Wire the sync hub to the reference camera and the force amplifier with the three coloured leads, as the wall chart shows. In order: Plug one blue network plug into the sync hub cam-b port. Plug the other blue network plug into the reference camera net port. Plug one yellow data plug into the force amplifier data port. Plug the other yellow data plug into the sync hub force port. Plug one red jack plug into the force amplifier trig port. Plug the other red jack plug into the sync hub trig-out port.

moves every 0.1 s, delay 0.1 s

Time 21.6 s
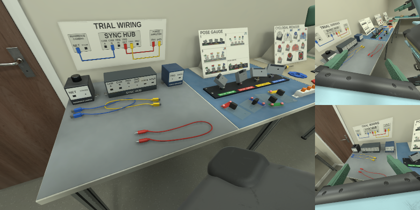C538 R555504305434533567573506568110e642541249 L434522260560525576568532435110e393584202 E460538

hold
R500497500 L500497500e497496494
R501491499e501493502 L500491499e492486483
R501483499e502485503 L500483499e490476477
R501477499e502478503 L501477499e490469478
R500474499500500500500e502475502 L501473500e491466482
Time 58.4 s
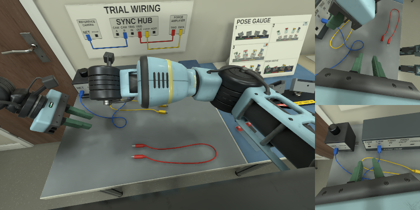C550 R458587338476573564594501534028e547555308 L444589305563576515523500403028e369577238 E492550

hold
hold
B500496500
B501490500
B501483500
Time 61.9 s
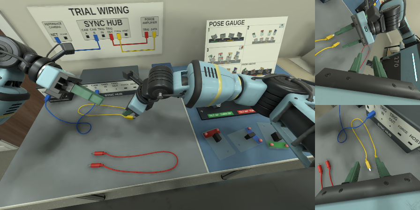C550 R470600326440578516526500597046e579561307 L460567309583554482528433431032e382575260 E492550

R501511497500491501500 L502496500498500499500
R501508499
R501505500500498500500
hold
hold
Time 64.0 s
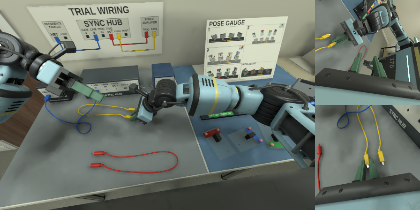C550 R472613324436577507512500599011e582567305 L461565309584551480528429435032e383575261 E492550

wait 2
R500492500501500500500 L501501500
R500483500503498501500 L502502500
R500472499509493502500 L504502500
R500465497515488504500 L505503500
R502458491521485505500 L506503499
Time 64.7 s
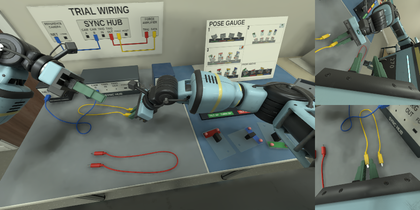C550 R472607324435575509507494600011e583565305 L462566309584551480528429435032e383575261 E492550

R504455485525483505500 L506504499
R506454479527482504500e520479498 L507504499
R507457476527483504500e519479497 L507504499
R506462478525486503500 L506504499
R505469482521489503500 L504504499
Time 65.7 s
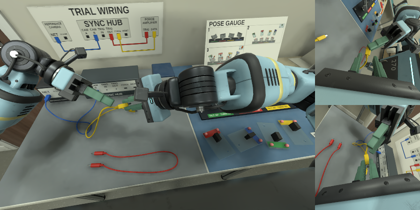C550 R476573309420554525473430566011e596551304 L467569309584551480528429435032e385577261 E492550

hold
R500500500500500500500
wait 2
L503501499
L507502498501500500500
L511504497
L512505496501500499500
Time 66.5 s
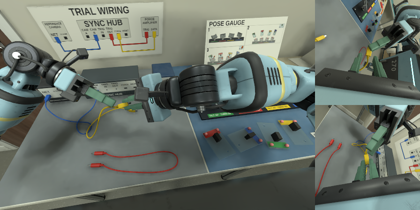C550 R476572309420554525472429565011e596550304 L468570308584551480528430434032e385578262 E492550

L510505497501500499500
L507503498
L505502499
hold
L501501500
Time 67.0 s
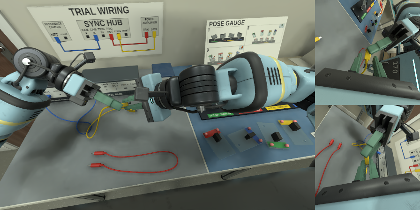C550 R476572309420554525472429565011e596550304 L473572307584551481527430434032e387580262 E492550

L500501500500500500468
hold
L500500500
hold
hold
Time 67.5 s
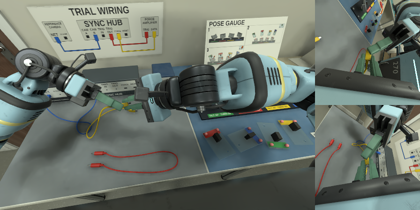C550 R476572309420554525472429565011e596550304 L473572307584551481527430434015e387580262 E492550

hold
R500500500500500500517
hold
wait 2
R503498499
R509494497
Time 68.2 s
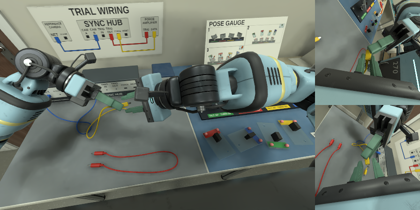C550 R476572309420554525472429565028e596550304 L473572307584551481527430434015e387580262 E492550

R517490495499501500500
R526487493495502499500e525486489
R533491490490502498500e531484484 L503501502501499501500
R538498490487504498500e535489479 L508504506501496504500
R540507491484505497500 L515508511502493507500
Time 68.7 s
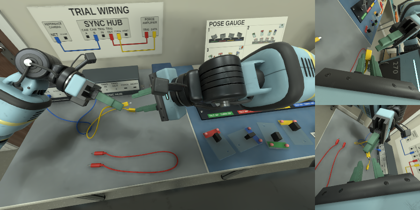C550 R487567306421557522473435571028e607545299 L474573308584551482528431433015e387580262 E492550

R539514492483506497500 L521512517503489510500
R538519492483506496500 L525514521504485513500
R538520492484506495500 L529516524505482515500
R539520492484506495500 L531517526506480516500
R539520493484507495500 L531517526506479515500
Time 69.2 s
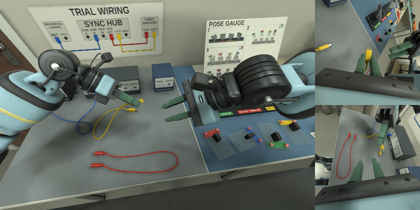C550 R508575301427567512479460589028e624546285 L485579317574568502555442439015e393576270 E492550

R539521493484507495500 L530516526507478514500
R538521493485508494500 L530516527508478514500
R536519493486507494500 L530516527508478514500
R531516494488506495500 L530515527509478513500
R525513496491505496500 L529514526510478512500
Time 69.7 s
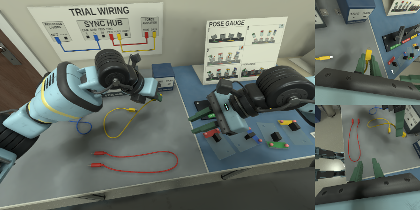C550 R528585297435576501489489599028e636547270 L502589331546582535587468463015e411571282 E492550

R517509497494504497500 L529515526510478512500
R511505498496502498500 L526517527510478512500
R506503498498501498500 L520521528511478511500e553493507
R503502499e501497499 L511523527511480510500e542488504
L501522524510484508500e530484503
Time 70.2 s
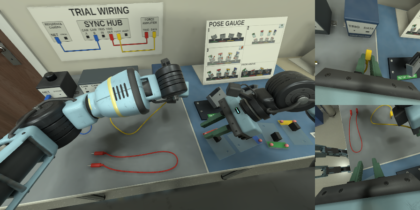C550 R537589295438579497495500600028e639547263 L516597345508579560600492497015e438567289 E492550

R500499501500500500500 L496515520507490505500e519486502
L495511516503495503500
L497505511501498501500
L498502507
hold
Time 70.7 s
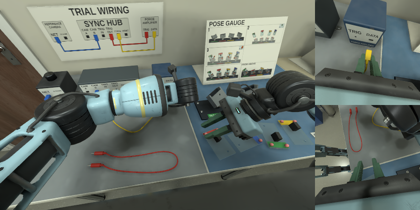C550 R537589296439579497495500600028e639546263 L515605355490572568599500514015e448562290 E492550

L500500501
hold
hold
L500499504500499500500
L500499509500498499500e506492501
L500499511500498499500e507489502
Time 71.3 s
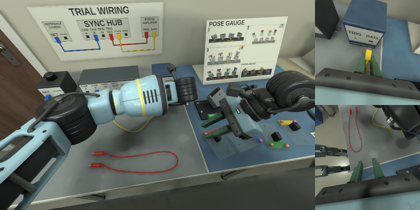C550 R537589296439579497495500600028e639546263 L515605357490572568599500514015e449562290 E492550

L499499511e506491502
L499499508
L499499505500500500500
L499500503
L500500503
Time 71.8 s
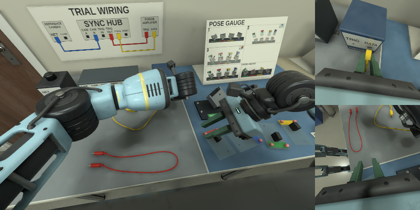C550 R537589296439579497495500600028e639546263 L515604361489572568599499516015e451558290 E492550

L499501504
L499501505
L498501506
L498501508
R500501501
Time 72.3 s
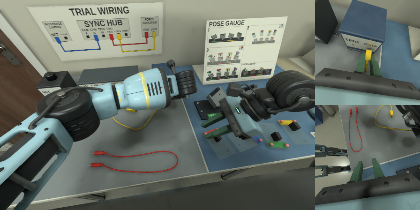C550 R537589296439579497495500600028e639546264 L515604363489573568599500516015e452558291 E492550

hold
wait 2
L498500508
L498500510
L498500511
L498500511
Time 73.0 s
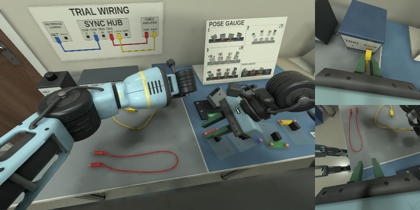C550 R537589296439579497495500600028e639546264 L515604364489573567599500517015e453558291 E492550

hold
hold
L499500506
L499500504
L499500501
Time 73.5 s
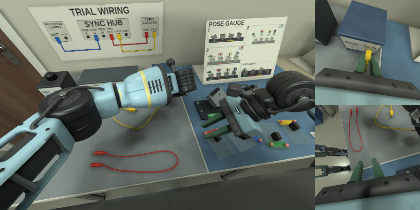C550 R537589296439579497495500600028e640546264 L515604364489573567599500517015e453558291 E492550

L500500499
hold
L500500499
hold
hold
R500500500500500500518 L500500499500500500513
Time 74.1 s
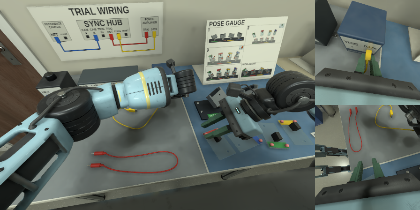C550 R537589296439579497495500600028e639546263 L515604364489572568599499516015e452558290 E492550

hold
hold
hold
L500497497
L501492492
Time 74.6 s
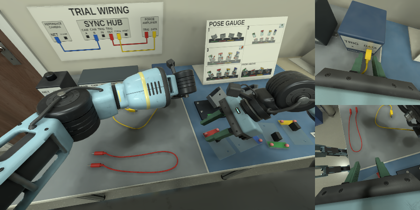C550 R537589296439579497495500600046e639546263 L515604363489572568599499516028e452558290 E492550

R496500501 L501484485498502500500
R490501505500501500500 L499478477493505499500
R481502511500503500500 L492475472489509497500
R473504516500504500500 L483475470484514496500
R465505521500504501500 L474476471482517495504
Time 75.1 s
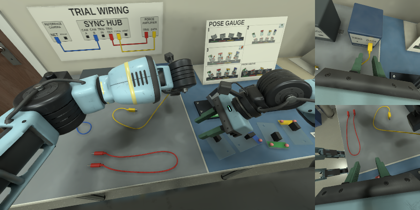C550 R531590299439579498497500600046e637547268 L513594352498580560600498506028e444554292 E492550

R459505525500505501500 L469478472482518494500
R456506526501506501500e464504541 L467479472482518493500
R455506526501506500500 L466479472482519493500
R456506526501506501500 L466478472483519492500
R456506527500506501500 L466477472484519491500
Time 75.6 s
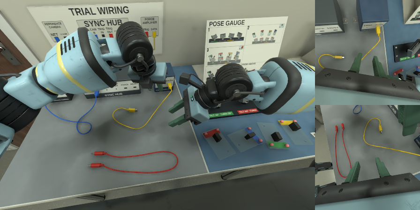C550 R509593312438578504507500600046e620550289 L496582337524593529595483475032e418551289 E492550

R456506527500506501500 L467477472484519490500
R455506527501506501500 L466477472484519489500
R456507526501506501500e456503521 L466476472485519488500
R456507526501506501500e456502518 L465476472486518488500
R461509525501506501500e459504514 L468477474487517488500
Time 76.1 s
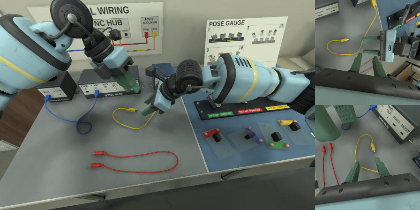C550 R485597326438577511517500599046e597553303 L478569322546589492577456453032e400553282 E492550

R469516520500505501500 L472479478489515488500
R480518513500504501500 L478484483491512491500
R490516507 L484489488494508494500e491499494
R497512503 L490493492496504496500e492495495
R500507501 L495496495498502498500e493494496
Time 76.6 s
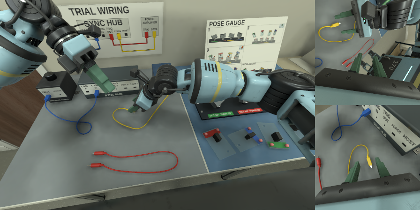C550 R472604333438577515524501597046e581557307 L466561312555577469557438446032e392554277 E492550

L498498498e496495498
R501502500
hold
L500501500
hold
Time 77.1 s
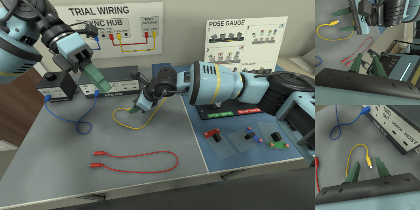C550 R472606334437577515524500597046e581559307 L465560311556576467556436447032e390552276 E492550

hold
R500504501500497500481
R500508502500494500500
R500512502500491500500
R500514502500491500500
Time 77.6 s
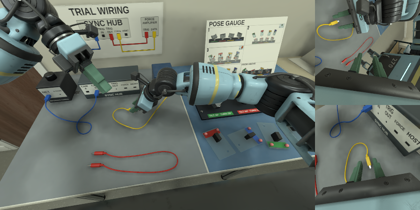C550 R472608334437576511518500598027e581559307 L465560311556576467556436447032e390552276 E492550

R500513501500494500500
R500510500
R500506500
R500503500
hold
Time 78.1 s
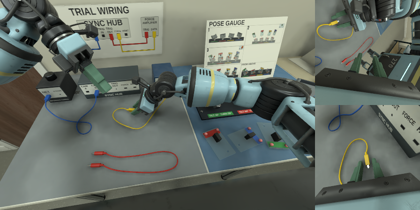C550 R472613335436576507511500599027e580563306 L465560311556576467556436447032e390552276 E492550

R500501500500500500473
hold
hold
hold
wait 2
R500493501501500500500 L500501500500500498500
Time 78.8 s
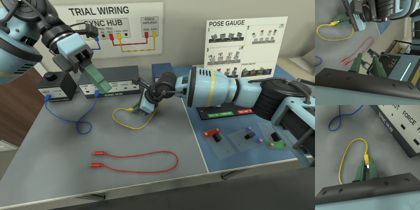C550 R472613334436576507511500599011e580563307 L465560311556576467556436447032e390552276 E492550

R500483500503498500500 L500503499501500495500
R499469497509493502500 L501506498502501493500
R499461493516488504500 L501508497503501491500
R501456483522485505500 L502509497504500489500
R503455472525483505500e523480497 L502509497505500487500
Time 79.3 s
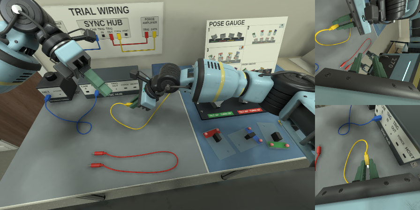C550 R472600332432572512499483599011e583558307 L466563311564570469547432444032e388557273 E492550

R504455465527483505500e523480496 L502510497505500487500
R504459463527483504500 L502510497505500487500
R504464466524486503500 L502509497505500488500
R503470471520489502500 L501507498505500490500
R502478480515492502500 L500506499503499494500
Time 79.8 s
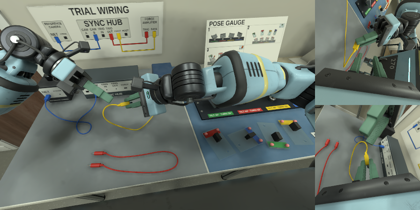C550 R475578314422559522476439576011e594549305 L467567309579557476532429437032e383567265 E492550

R501486487510495501500 L500504499502499496500
R501493493505498500500 L501502500501500497500
R500496496502499500500
hold
hold
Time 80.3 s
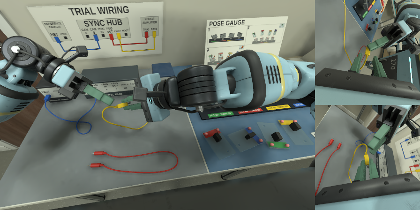C550 R476572309420554525472429565011e596547304 L467569309582552478528429435032e382571262 E492550

hold
L503503499501500500500
L506506498
L510508497501500499500
L511508497502499499500
L510507498
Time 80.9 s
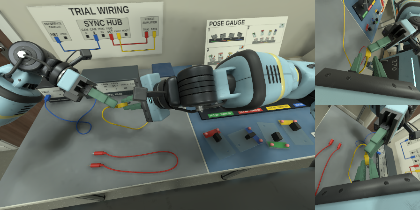C550 R475572309420554525472429565011e596547304 L470571308583552479527430434032e382572262 E492550

L507505498
L505503499
hold
L501501500
L500500500500500500468
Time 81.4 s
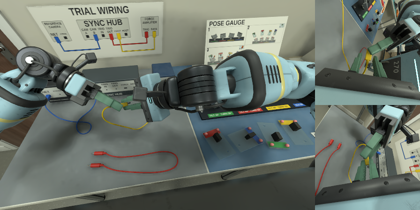C550 R475572309420554525472429565011e596547304 L473573308583552480528431434032e383574262 E492550

hold
L500500500
hold
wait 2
R500499499500500500517
hold
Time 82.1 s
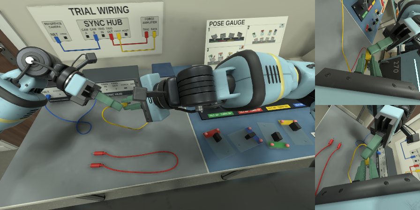C550 R475572309420555525472430565011e596547304 L473573307583552480527431434015e383574262 E492550

hold
hold
R504498499
R510494497
R517491495497501500500e517489493
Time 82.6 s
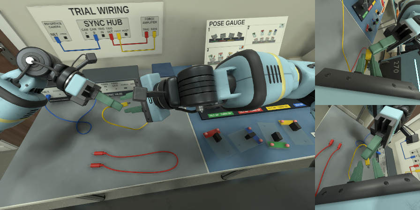C550 R476572309420555525472430565028e596547304 L473573308583552480528431434015e383574262 E492550

R524490494491503499500
R525499495483505498500 L500501502500499501500
R520515498475508497500 L500504506501496504500
R513528502471510495500 L499509511502493507500
R507533505470511494500e497507501 L497513515503489510500
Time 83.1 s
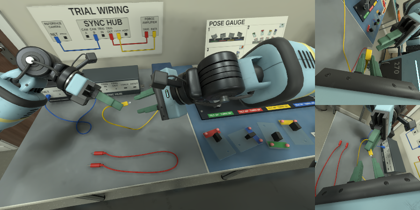C550 R487571306423561517476447582028e606543300 L473574309582555482531432434015e383573263 E492550

R503531505472512493500 L497515519504485513500
R502527504477511493500 L496517522505482515500
R502523502483508494500 L496519523505481516500
R501515502488506496500 L495518524506480515500
R501509502493504497500 L495518524507479515500
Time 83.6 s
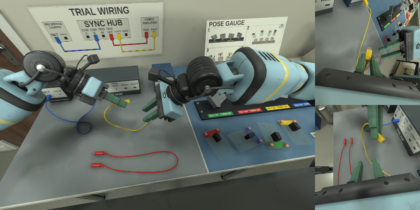C550 R489587309433574500491492599028e602548301 L471583319568573507563447443015e382569264 E492550

R500505501497502498500 L494518524507479514500
R500502500498501499500 L495516524508479514500
L494516524508479513500
L494517523509479512500
L494518522510479512500
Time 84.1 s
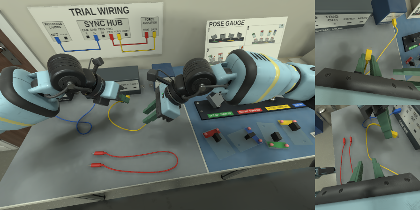C550 R489589309435576496495500600028e601549302 L468592332538584539591473469015e386566269 E492550

L493517520511479512500
L493517519511478511500e519506513
L494517518511480509500
L494514516510484508500
L495510514507489506500
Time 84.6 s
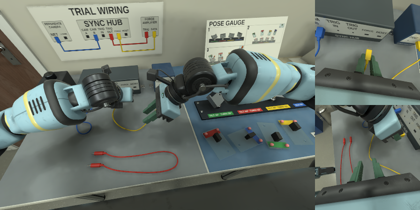C550 R489589309435576496495500600028e601549302 L464601343501579562600495504015e395569275 E492550

L497507513
L498504511
L499502507500500500500
hold
L500500501
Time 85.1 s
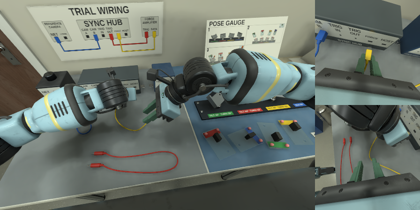C550 R489589309435576496495500600028e601549302 L463604349491574566599500514015e400571277 E492550

hold
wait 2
L499500503500499500500
L498500506500498500500
L499499507500498499500
L499499507
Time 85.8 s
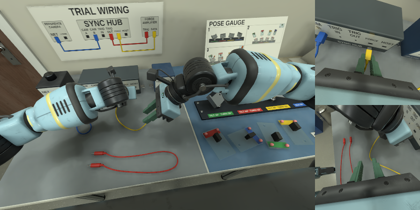C550 R489589309435576496495500600028e601549302 L462605351490574566599500516015e400571277 E492550

L499500506
L499500504
L499500504
L500500504
L500500504
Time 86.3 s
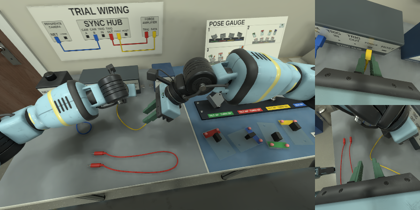C550 R489589309435576496495500600028e601549302 L462604354490574566599499516015e401571278 E492550

L499501504
L499501505
L498501506
L498501506
hold
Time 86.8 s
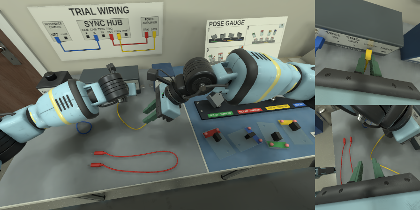C550 R489589309435576497495500600028e601549302 L462604355490575566599499516015e402570279 E492550

hold
L498501507
L498501509
L498501511
R500501502 L498501511
L498500508
